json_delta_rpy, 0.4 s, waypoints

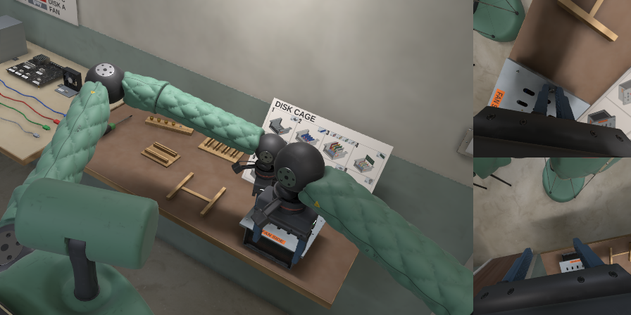R 361 -214 342, 0 0 -100, -4 100 0, 80. L 690 -16 91, 0 0 -100, 93 37 0, 15. Base. Camera -243 -410 1034, 70 37 -61, 55 -82 13

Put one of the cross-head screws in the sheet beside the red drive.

{"right": {"position": {"x": 0.0, "y": -0.3, "z": -0.1}}, "left": {"position": {"x": -0.1, "y": -0.8, "z": -0.5}, "rotation": {"roll": -0.3, "pitch": 0.0, "yaw": 50.6}}}
